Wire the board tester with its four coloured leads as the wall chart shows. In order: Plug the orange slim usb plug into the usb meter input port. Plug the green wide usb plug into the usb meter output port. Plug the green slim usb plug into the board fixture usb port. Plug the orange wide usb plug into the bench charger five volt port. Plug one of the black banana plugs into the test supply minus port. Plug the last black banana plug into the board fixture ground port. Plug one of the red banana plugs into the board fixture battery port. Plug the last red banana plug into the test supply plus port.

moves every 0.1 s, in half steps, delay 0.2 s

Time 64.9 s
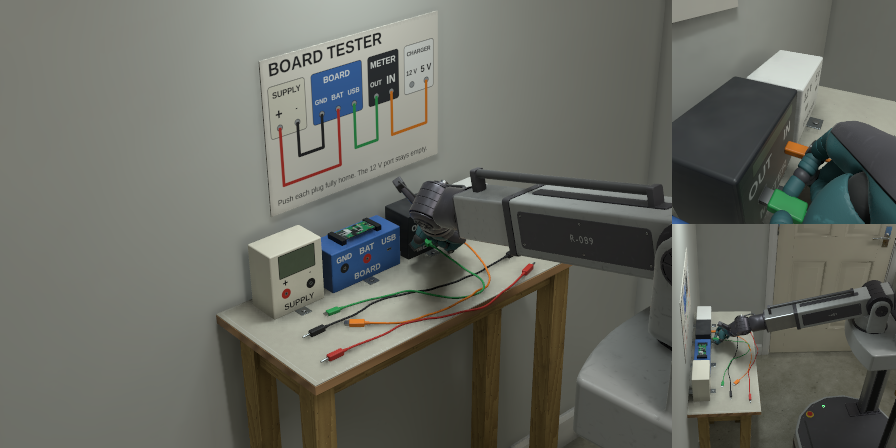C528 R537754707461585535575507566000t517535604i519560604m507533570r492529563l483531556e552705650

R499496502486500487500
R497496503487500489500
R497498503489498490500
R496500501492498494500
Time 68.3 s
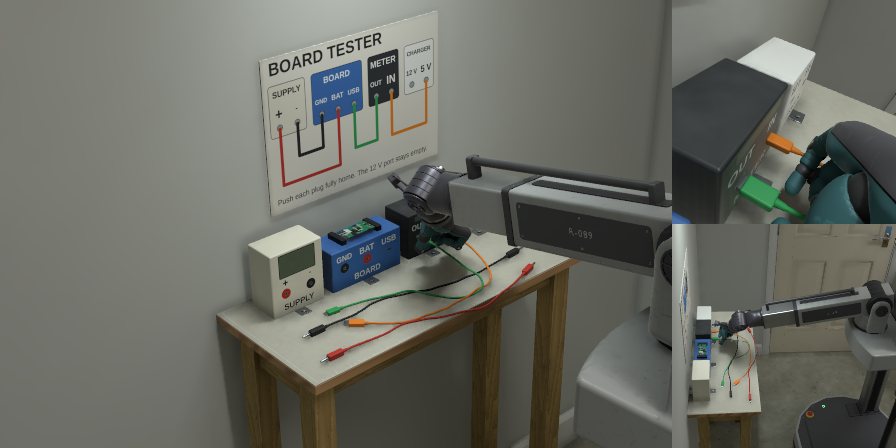C528 R540754703471593523576507565004t517530604i518566604m507534580r492530571l482531563e551701652

R498502501t501505500i500496500r500501505
R497504503i500495499
Ri500495499m500501501
Ri501495499
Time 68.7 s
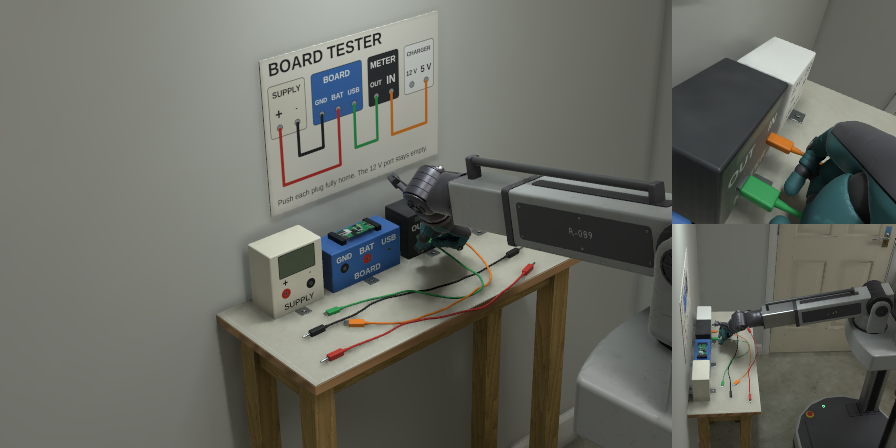C528 R540754703471593523576507565002t518533604i518564605m506536586r491531578l482532570e551701652

R500500500t500501500i501495499
Rt500502500i501498500
Rt500503500i500501500
Rt500501498i500498498m500500499r500500499
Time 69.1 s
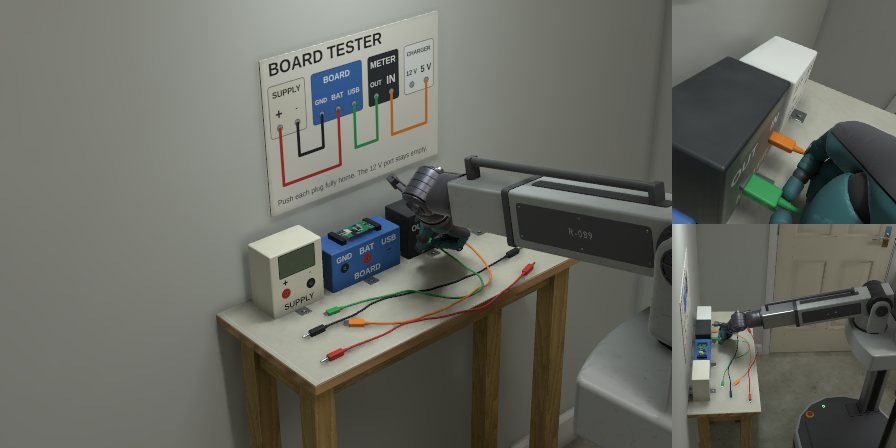C528 R540754703471593523576507565000t518535604i519558604m507536587r492531578l482532570e551701652

R499500504t500502497i500495497m500498496r500499496l501500497
R498498507l502499496
R496498507t501503498m500498496r500499496
R494500508t501504498i501495498m500498496r500499496l502499496
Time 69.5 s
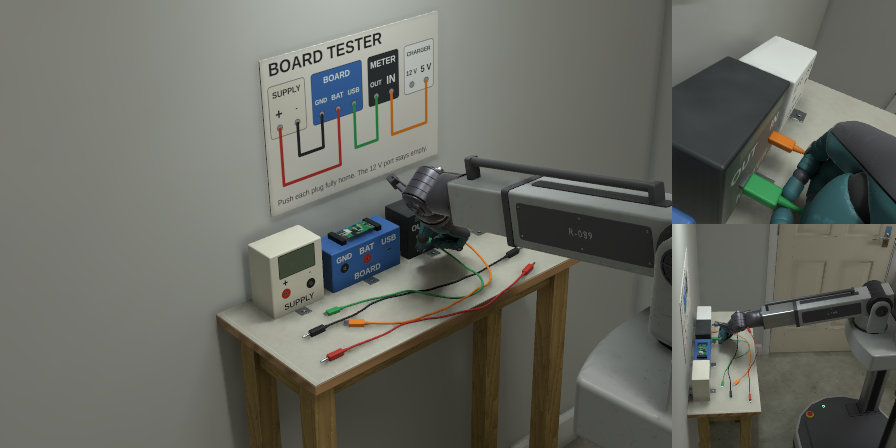C528 R540754703471593523576507565000t517536603i519557603m507535584r492531577l482532569e551701652

R490502511t500505498i501494497m500498496r500499496l501499496
R489502511t500506497i501493497m500499496r500499496l501499496
R487502512t501507496i502492496m500499496r500499496l501500496
R485502514i502491495m500499496r500499496l501500497
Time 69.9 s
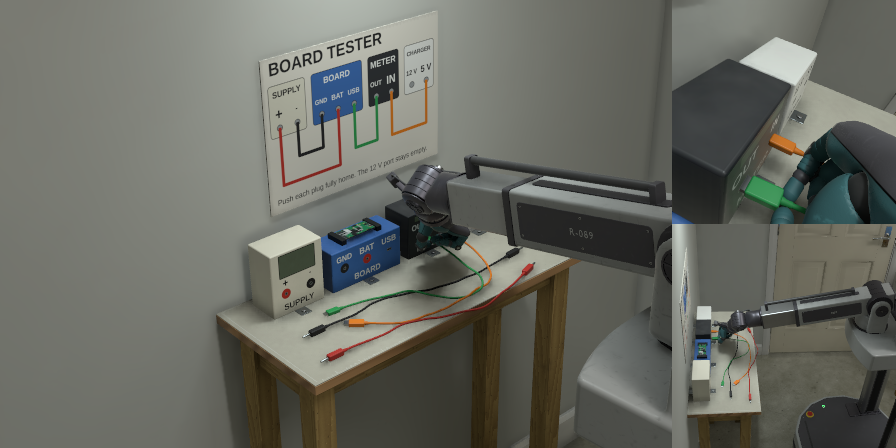C528 R540754704471593524576507565000t517537604i519557603m507533580r492530573l483530563e550701653

Rt501508495m500499496r500499496
Rm500499496r500499496l500500498
Rm500500496r500499496
hold
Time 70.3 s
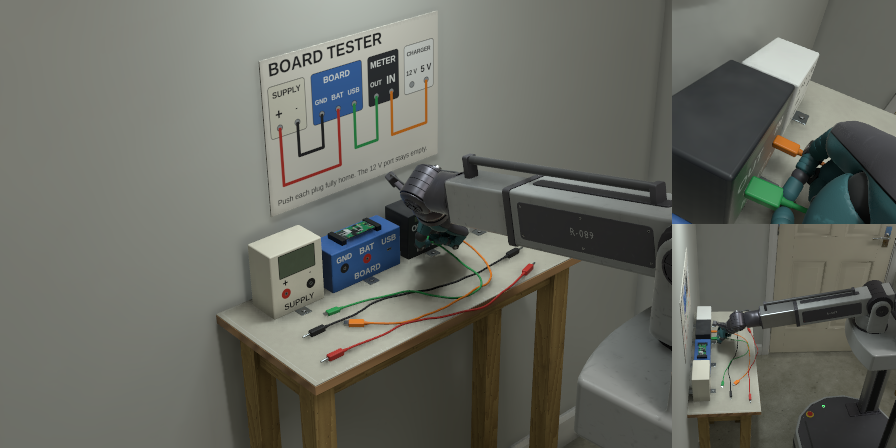C528 R539754705471593524576507564000t517537604i520557603m507532575r492529569l484530560e549701653

Rm500500497r500500497l500501499
R488502509
R486502508
hold
R486504508m500501499r500501498
hold
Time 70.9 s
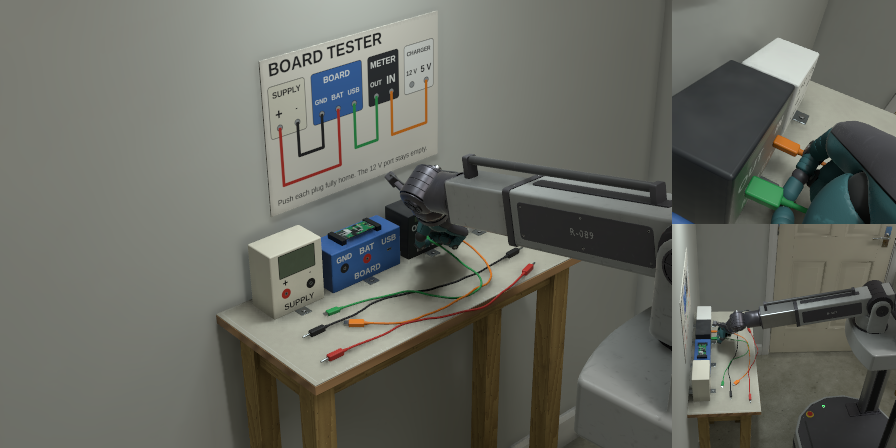C528 R539754704471593524576507564000t518537604i520557603m507532570r492528565l483531557e549701653

hold
hold
R491500506t501506496i501492496m500500502r499500500l500500501
R495500503t500501500i500498499m500501508r499500503l500501504
Rt500495501i499506501m500500510r499501509l500501510
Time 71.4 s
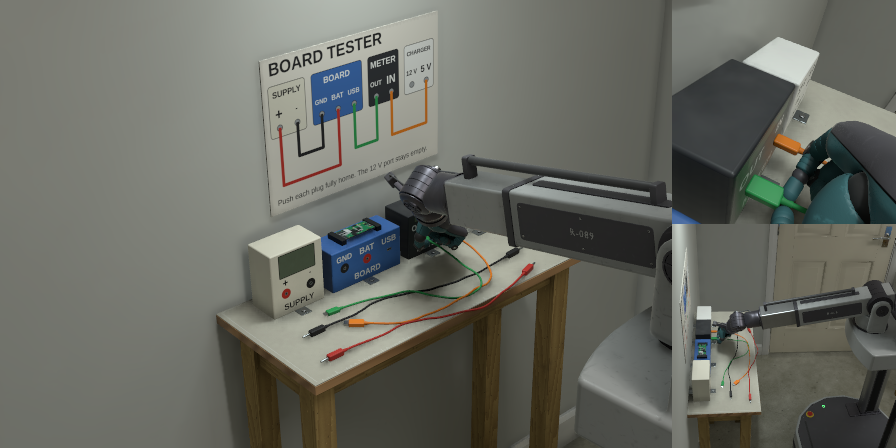C528 R539754704471593524576507564000t518538604i520557603m507533570r492529564l483531557e549701653

R495500503t499493500i499508502m500502509r500501507l500501508
Rt500492501i499508503l500500506
R499502504t500496500i499507502m500501503r500501503l500500503
R504502501i499504502m500501503r500501503l500501502
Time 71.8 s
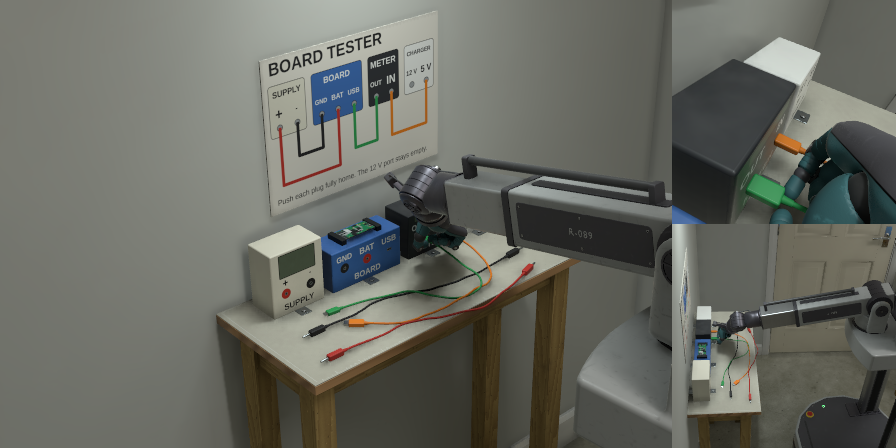C528 R539754704471593524576507565001t518533604i518562603m507534580r492530573l482532565e549701653

R510500497i500501500m499501503l500501502
R508498498i500499500m499501503r499501503l500501502
Ri500498499m500501503l500501502
Rm500501503
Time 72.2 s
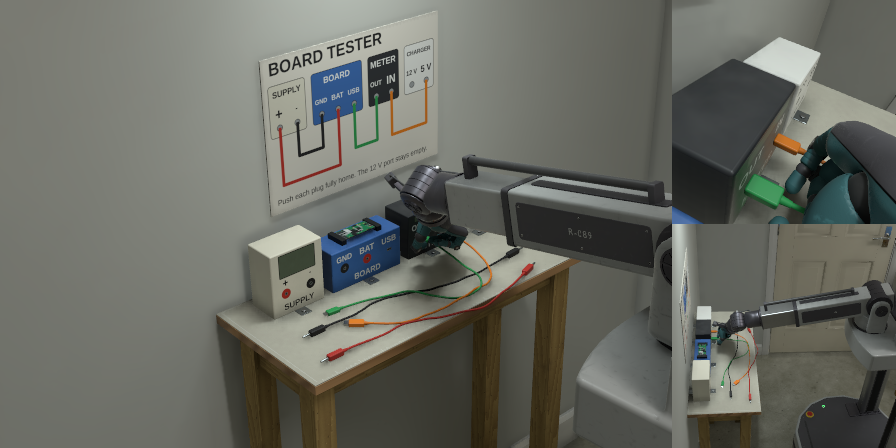C528 R540754704471593523576507565006t518530604i518568606m506535583r492531576l482532567e550701652

Rr500500501l500500502
R499496498t500501500i500498500l500500502
R503478487t500504500i501495500
R501462473499500498500
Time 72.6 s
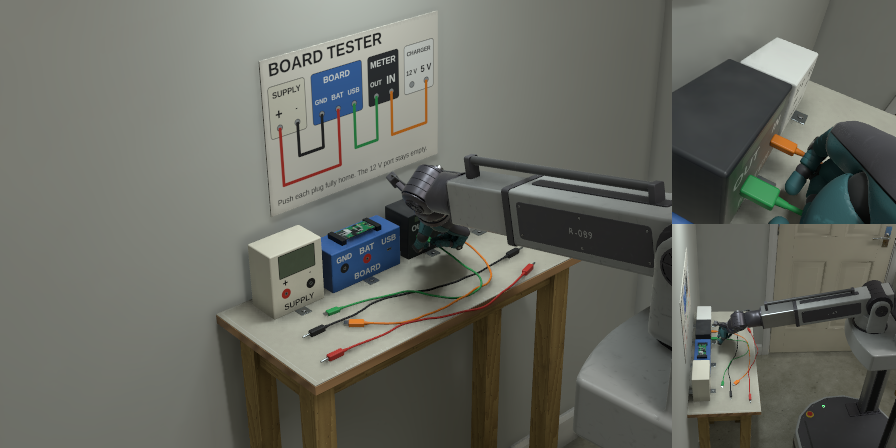C528 R540753704471593523576507565006t518530604i518566605m506536586r491531578l482533570e550700652

R480460456499502496500t500504500i501495499
R453470440497506495500i501495499
R431478429496508493500i500496499
R422484426496506493500t500502500
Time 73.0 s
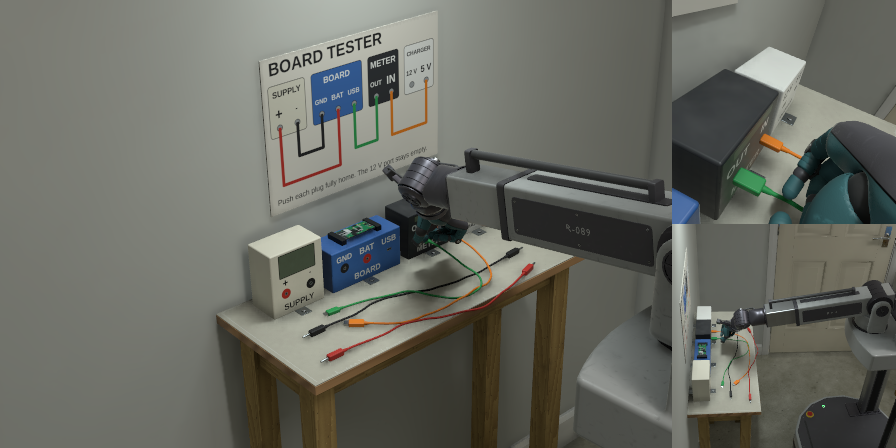C528 R536746695474594523577506563000t518534604i519560604m506536587r491531579l482533570e546694645

R422492426494506493500t500503500
R422500426494506493500t500501499i500499499
R420510424494508493500t500503497i501495497m500500498r500499497l501499499
R420516424496508493500t500501500i500500499m500501500r500500499l501500501
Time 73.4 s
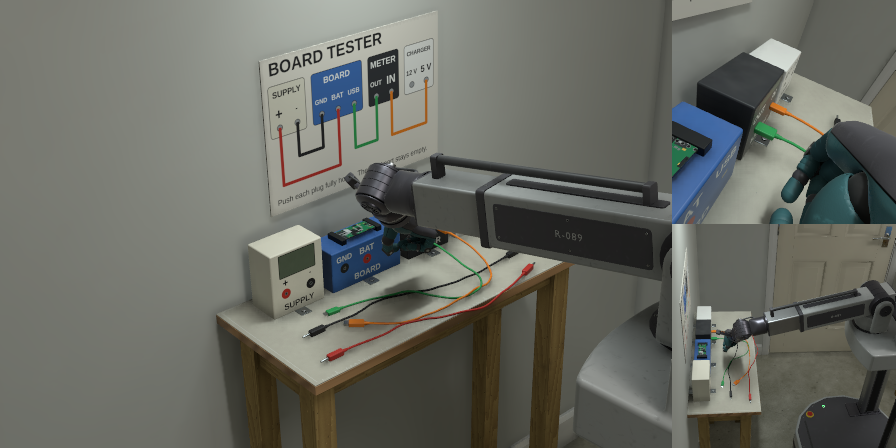C528 R520744679480595522580503559000t518537604i519558604m506536587r491531579l482533570e529692633

R422524426496506493500t500502499i500498499m500500499r500500499l501500500
R426530431495506495500t500500502i500503502m500500501l500501501
R435538443495506495500t500500501m500500501
R445542459495504497500i500502501l500500501
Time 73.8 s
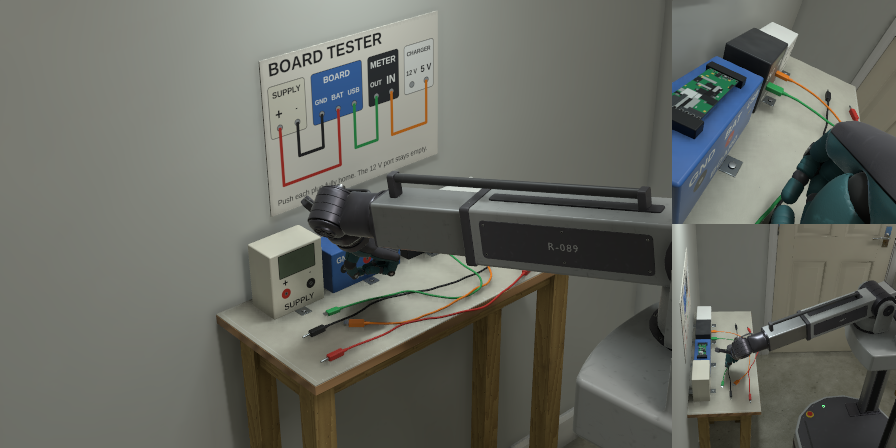C528 R504748663486597521584500555000t518539603i519556603m506536586r491531578l482532570e512696622

R464544481498502499500
R481540497
R493526504498500501500
hold
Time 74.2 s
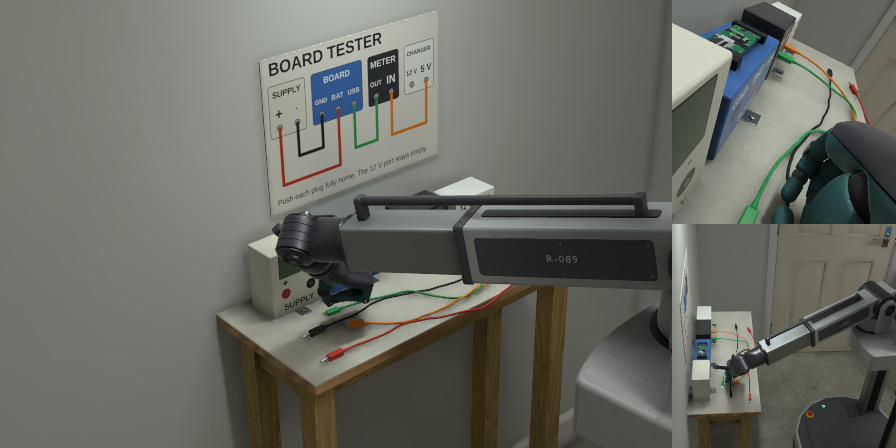C528 R496757658488597520585499553000t518538604i519558604m506536587r491531578l482532570e502703619

hold
hold
hold
R490502517
R479504530500498500500
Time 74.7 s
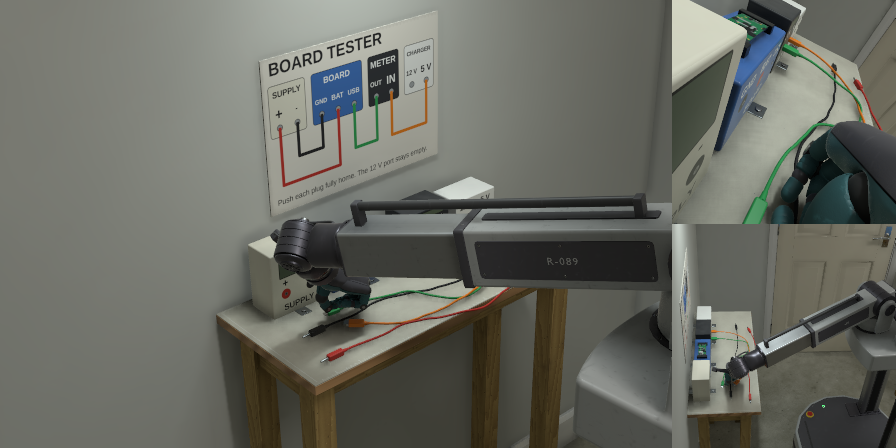C528 R496758658488597519585500553000t518538604i519558604m506536587r491531578l482532570e502704619

R478508533
R484510525500498500500
R492514517500498500500
R498516507
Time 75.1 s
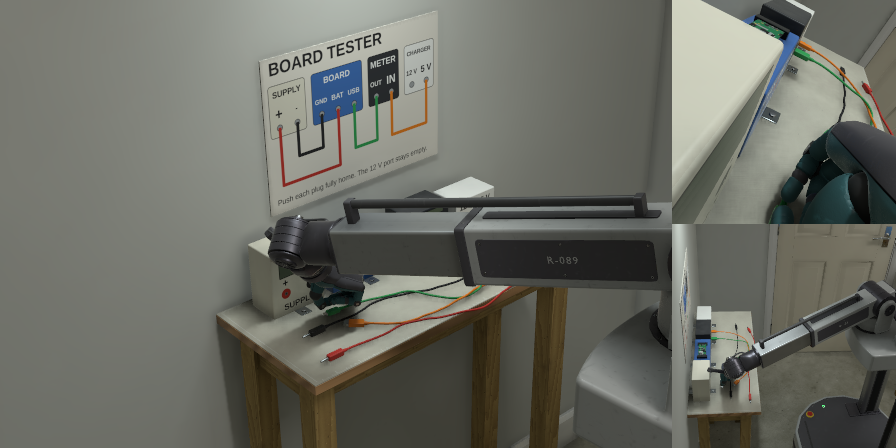C528 R492759663488597519584500554000t518538604i519558604m506536587r491531578l482532570e498706624

R501516502
R502514499
R504508499500506500500
R505504497500510500500
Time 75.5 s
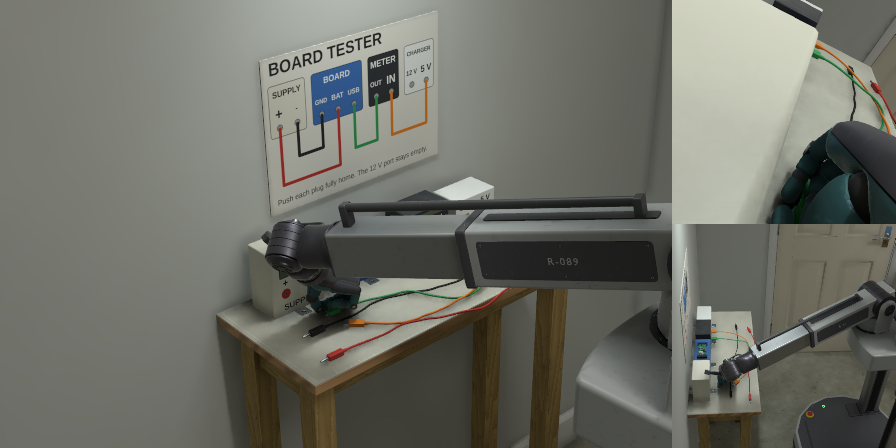C528 R491763664488597519584500554000t518538604i519558604m506536587r491531578l482532570e498709625

R505502497500514500500
R506500498498518501500
R504500499498520501500
R504500499500520500500t499500500
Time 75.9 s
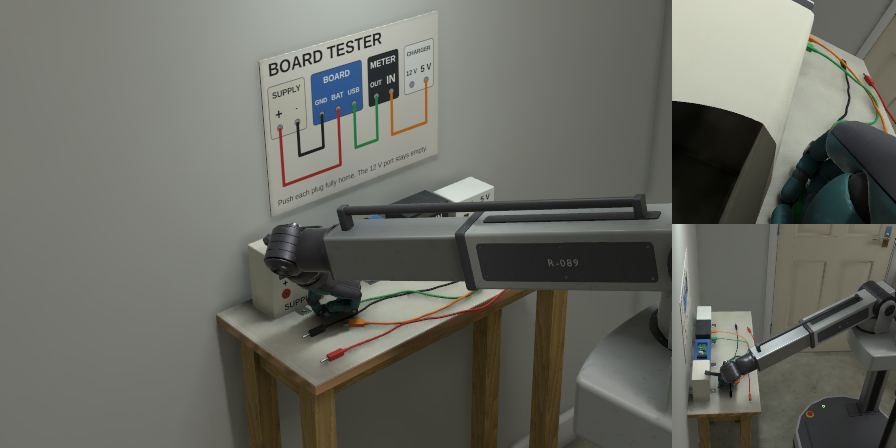C528 R492763663489597520588500548000t518539604i519558604m506536587r491531578l482532570e496709626

R506500498500518500500
R506498498500516500500
R511484493499512498500
R515468486
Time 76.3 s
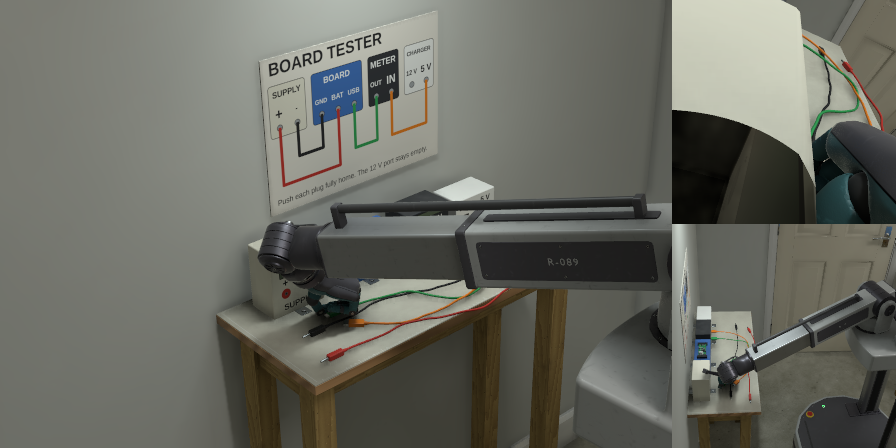C528 R493763662492597521594500535000t517539604i519558604m506536587r491531578l482532570e494709627

R521470478
R522482475
R514492484
hold
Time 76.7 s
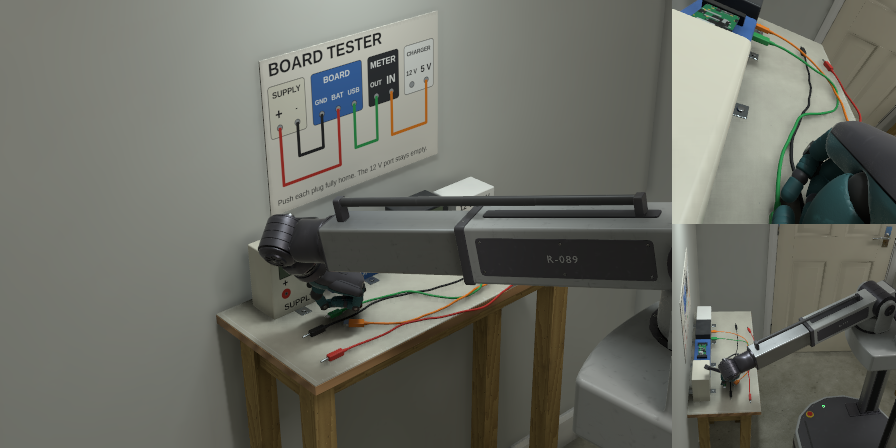C528 R496758659493597522595500531000t517539604i519558604m506536587r491531578l482532570e497704624

hold
hold
R501500502498492501500t500496501i499504501
R501500504498482501500t500492501i498507501
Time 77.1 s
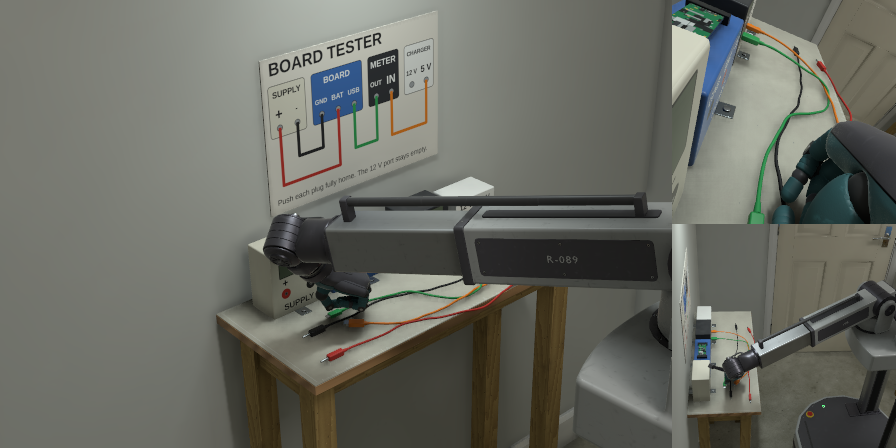C528 R498757657493597522595499531000t517539604i519558604m506536587r491531578l482532570e497704623

R501500504500474500500t500490500i498509501
R499500504500470500500i499506501
R499500504498466501500
R501500504498462501500
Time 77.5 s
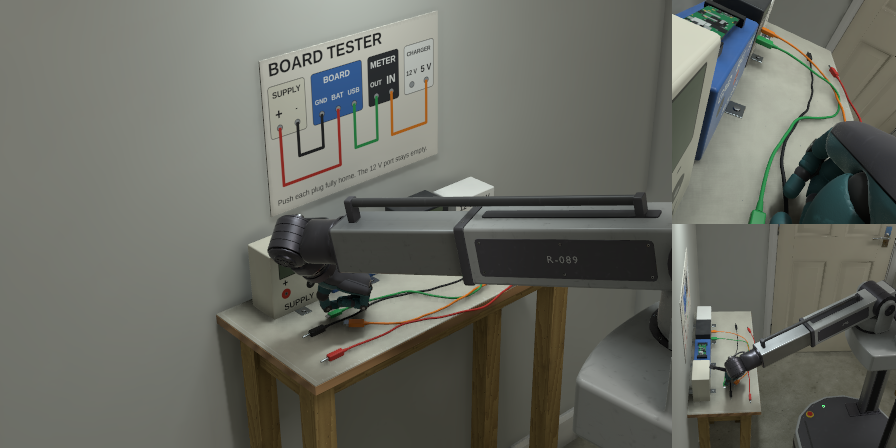C528 R497758657490598520590500544005t517530604i518565605m506536587r491531578l482532570e501704620

R501500504500460500500
R499500504499462498500
R499500504498462499500
R500502506498462501500
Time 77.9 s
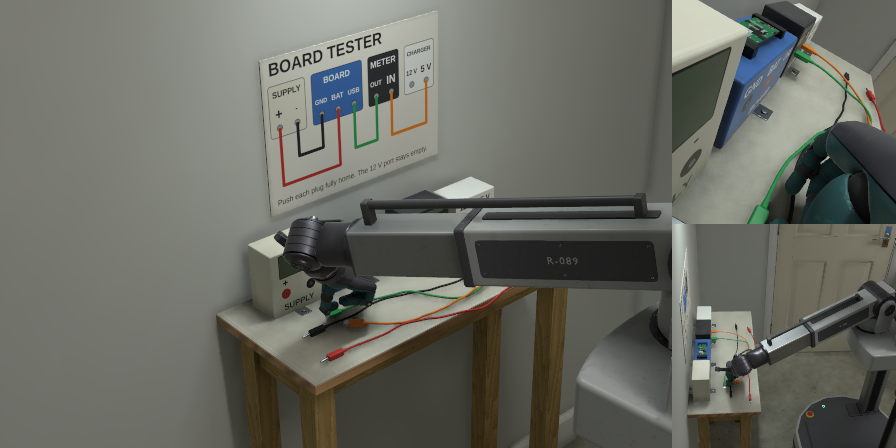C528 R497758658486598515574500567008t517528604i518567605m506536587r491531578l482532570e508703617

R502502506498462501500
R502500506500462500500
R499500504500462500500
R499500504498462501500
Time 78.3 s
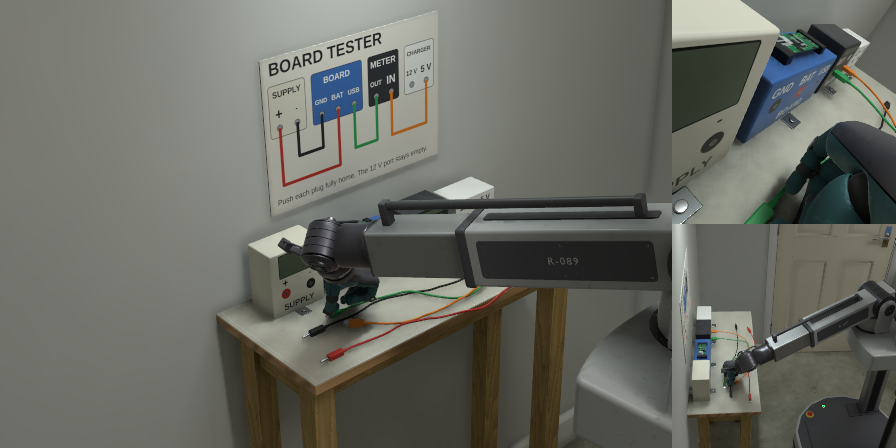C528 R497758658484598509553501585008t517528604i518567605m506536587r491531578l482532570e516703616

R499500504498462501500
R500500506498462501500
R500500506498462501500
R499500504498462501500
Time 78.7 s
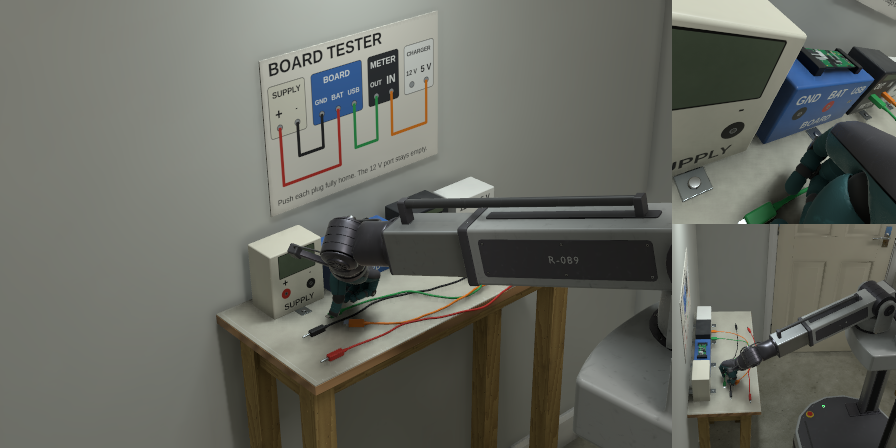C528 R496758658482598504527501596008t517528604i518567605m506536587r491531578l482532570e523703617

R497500505500462500500
R498500507500464500500
R499500504498468501500
R499500504498472501500
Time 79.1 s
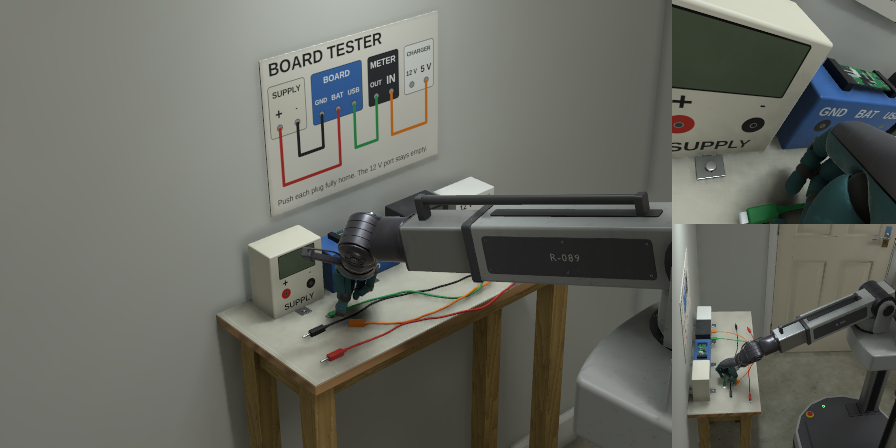C528 R496758659483598498499502600008t517528604i518567605m506536587r491531578l482532570e529702620

R499500504498478501500
R499500502500484500500
R501500502500492500500
hold
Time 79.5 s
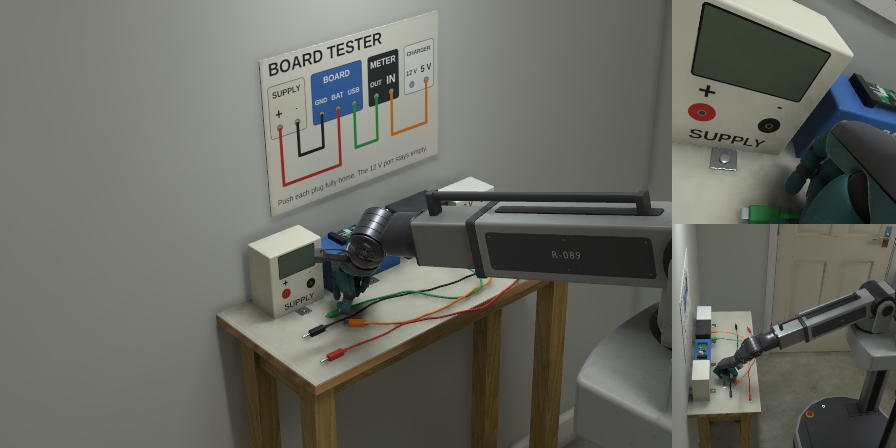C528 R495758659484598494480503598008t517528604i518567605m506536587r491531578l482532570e533702622

hold
hold
R496510501
R491520498
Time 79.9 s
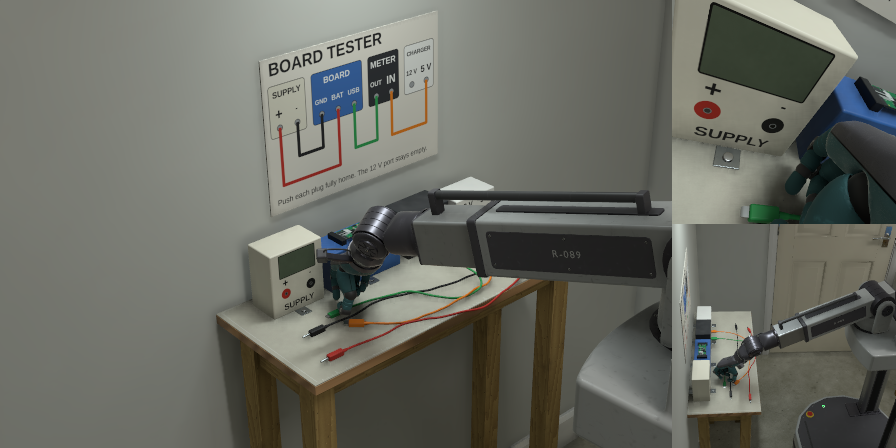C528 R495758659484598493478503598008t517528604i518567605m506536587r491531578l482532570e533702622

R493522498
R498518501
R501516502
R501514502
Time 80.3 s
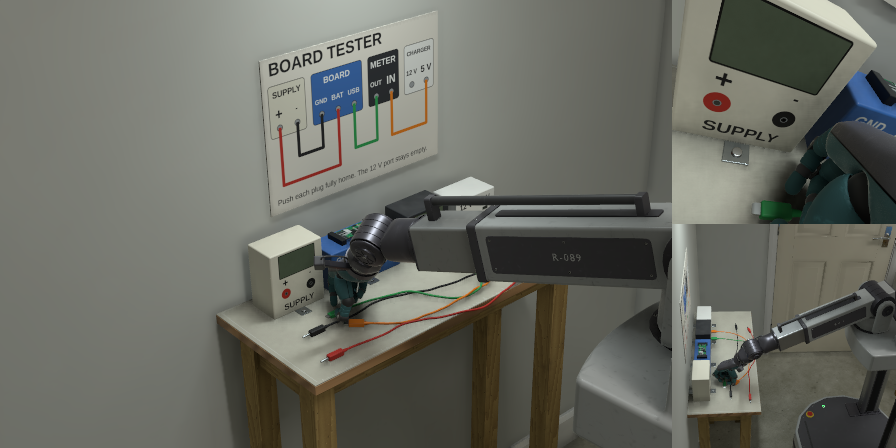C528 R494762659484598493478503598008t517528604i518567605m506536587r491531578l482532570e532705622

hold
hold
R500506500t500502500i500499500
R499506498t500505500i500496500
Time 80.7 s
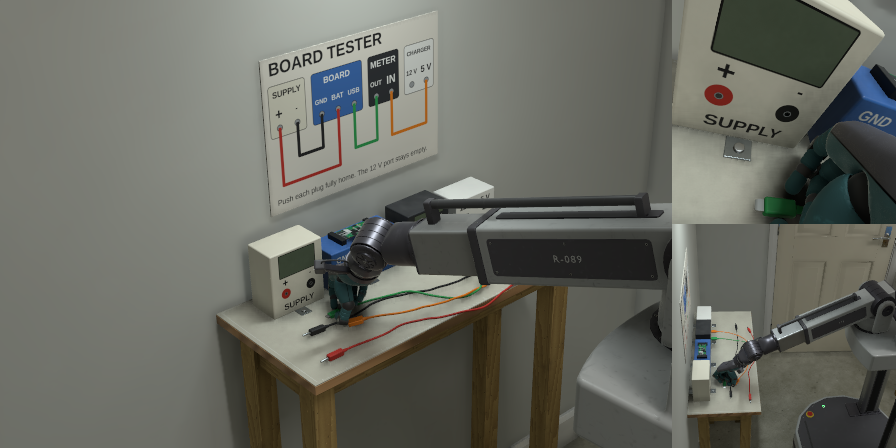C528 R494763659484598493478503598008t517528604i518567604m506536587r491531578l482532570e532706622

hold
R498506501i500496500
Rt500503500i501496500
Rt500503500i501496500
Rt500503500i501496500
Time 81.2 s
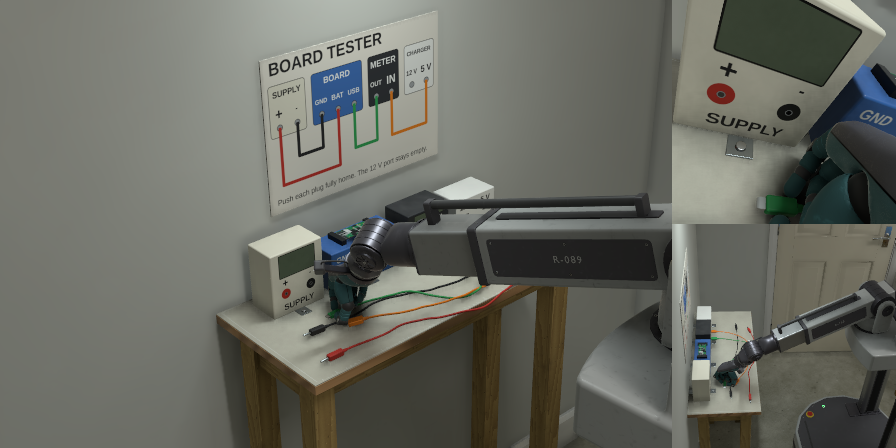C528 R494763658484598493478503598003t518531604i518562604m506536587r491531578l482532570e531706622

Rt500504500i500498500
Rt500502499i500498499
Rt500505498i500495498m500499497r500499497l501500498
Rt500507497i501493496m500498496r500499496l502499496
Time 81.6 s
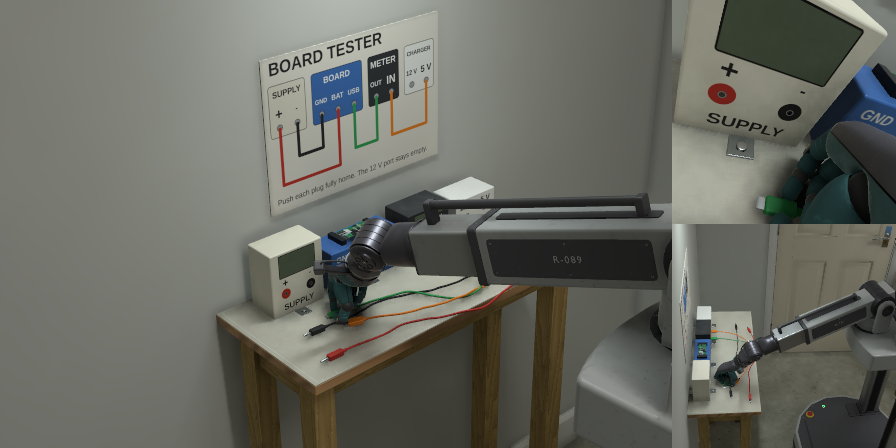C528 R494763658484598493478503598000t518533604i519559604m506536587r491531578l482532570e531706622

Rm500498496r500499496
Rt500507497m500498496r500499496l502500496
Rm500498496r500499496l501500496
Ri501493497m500499496r500499496l501499496
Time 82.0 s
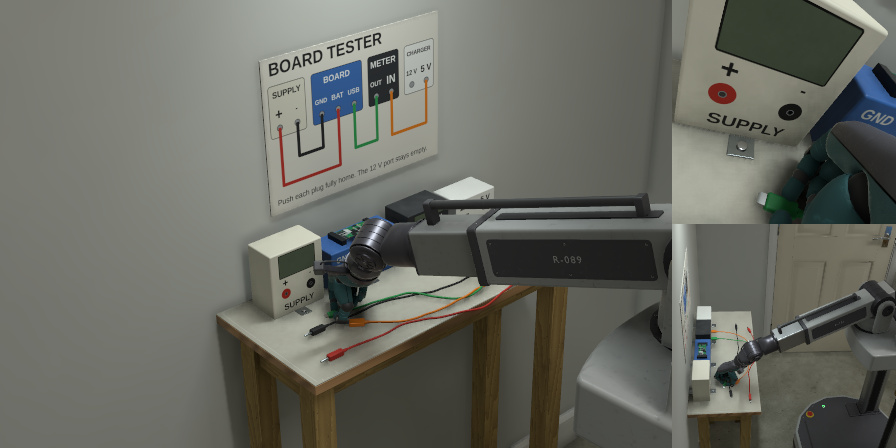C528 R494763658484598493478503598000t518535604i519558603m506535583r491530575l483531566e531707622

Rm500499496r500499496l501499496
Rm500499496r500499496l501500496
R501498502t500506497m500499496r500499496
R502492501m500499496r500499496l500500498
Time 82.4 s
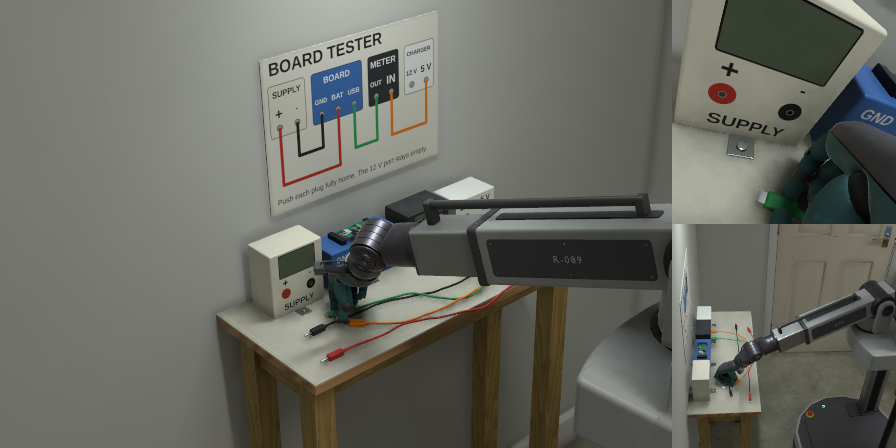C528 R494763658484598493478503598000t518535604i519558604m507533578r492529571l483530561e531706622

R504486501500502500500m500499496r500500496l500500498
R507482502500504500500t499504497i501495497m500500496r500500496
R510486508501510502500t499503498i501496498m500501498r500501498l500500501
R516494512501516504500m500501501l500500503
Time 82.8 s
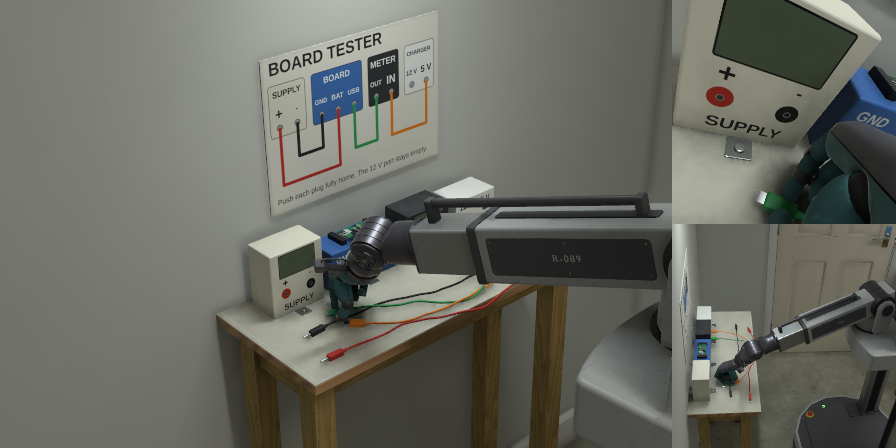C528 R495761658484598493479503598000t519535605i519558604m507532573r492528567l483531557e532704621

R522498519501522504500m500501503r500501501l500500504
R527500524501528504500m500500504l501500504
R532500527502532506500
R535500530502534506500
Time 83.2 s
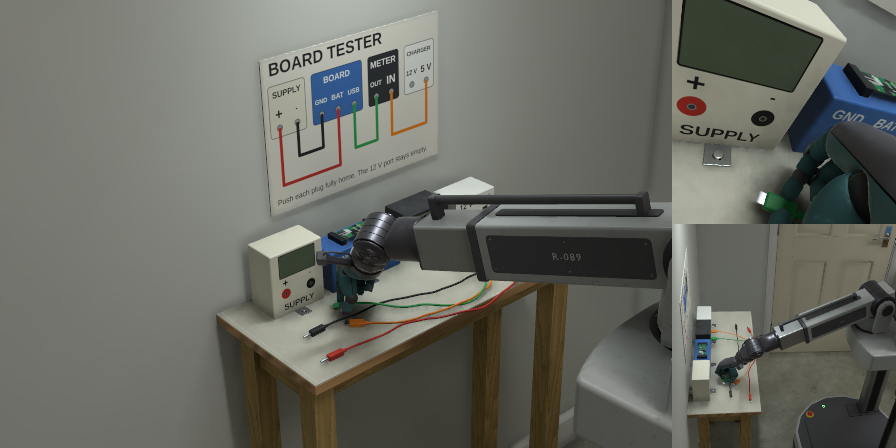C528 R498760661480598496492502600000t518535605i519558604m507533574r492529567l483531559e534704622

R535498530502536506500
R535498530502538506500i501495497r500500499
R535500530502538506500t500504497i501494497m500500499r500500498
R536500532502538506500t500505497m500500498r500500497l500501500
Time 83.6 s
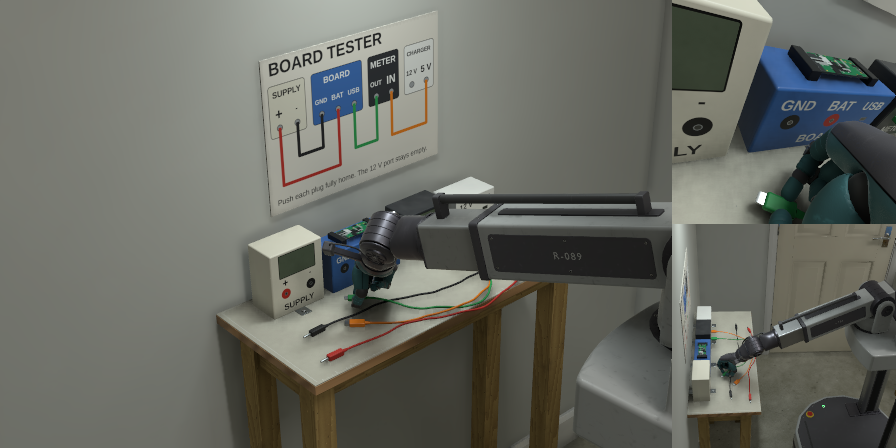C528 R505759667476597503517501598000t518535605i519558604m507533576r492529568l483530560e535704624

R536500532502538506500t500506496i501493496m500500497r500500496l500501498
R535500530502536506500t500505497m500500497
R533500530502536506500t500506496m500500497r500500496l501500498
R535500530501538504500t500504497i501495497
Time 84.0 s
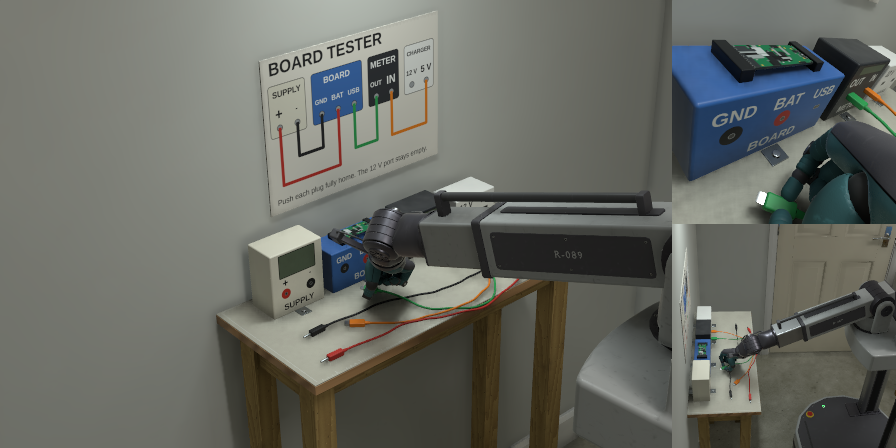C528 R513759674473596511544502590000t518536605i519558604m507533573r492529566l483531559e536705627

R536500532501538504500t500503498i501496498m500500501r499500499l501500501
R535500530502538506500i501495498m500500502r499500501l501500503
R533500530502536506500
R533500530502536506500i500496498m500500502r500500501l501500503
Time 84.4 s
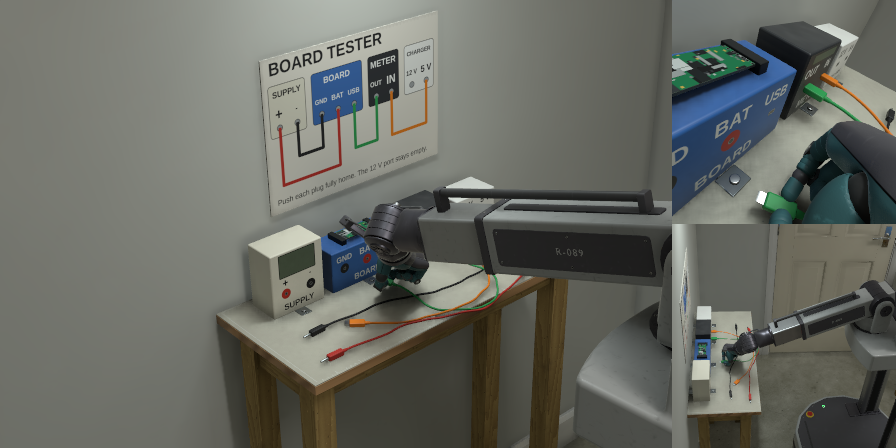C528 R520759680473594519566504575000t518536605i519558604m507533572r492529565l483531557e536705632

R527500530501532504500i500497498m500501503r500500501l501500503
R520502528501526504500
R508506529501520504500
R500508529501514502500
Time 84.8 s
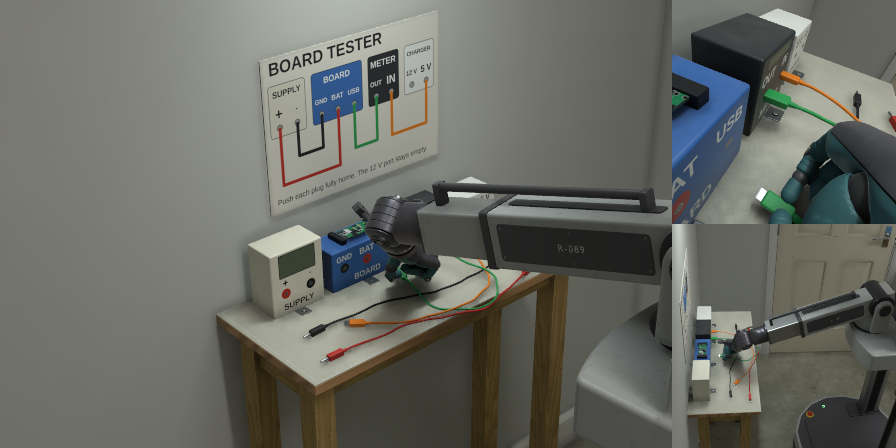C528 R526759686475593527582506557000t518536605i519557604m507533575r492529568l483531560e536705639

R495506520
R496504509
hold
hold
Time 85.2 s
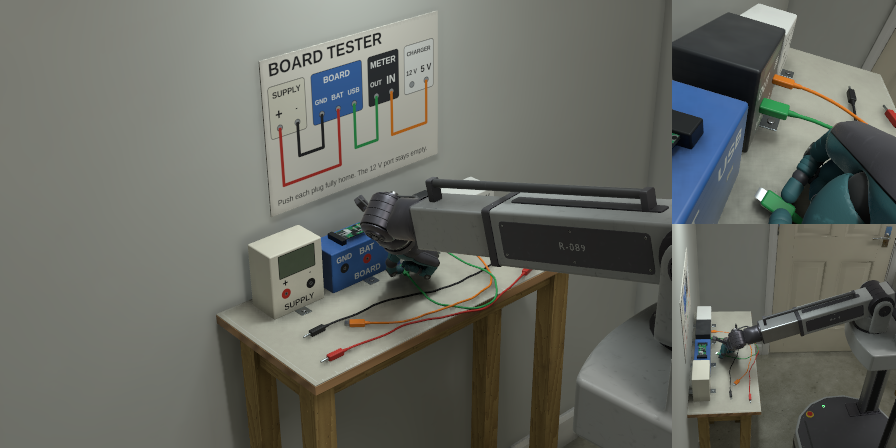C528 R526760691476592529587507550000t518536605i519557604m507533576r492529568l483531561e534707643

R503500497498498499500
R508498492495494495500
R511498489490490492500m500500501r499500500l500501502
R513498486487488491500m500500502
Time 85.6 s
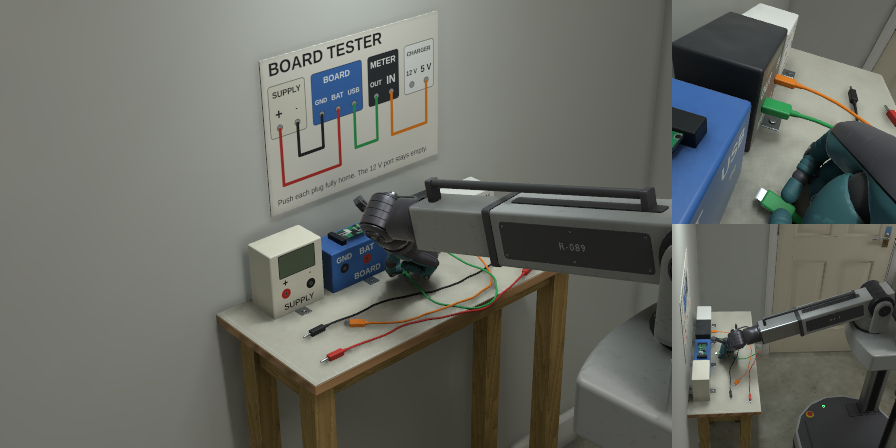C528 R527760690476593528586507551000t518536605i519557604m507533576r492529568l483531561e534706642

R514498484485486492500r500500501l500500502
R516498483485484492500l501500502
R513500486487486491500
R510502489490490492500
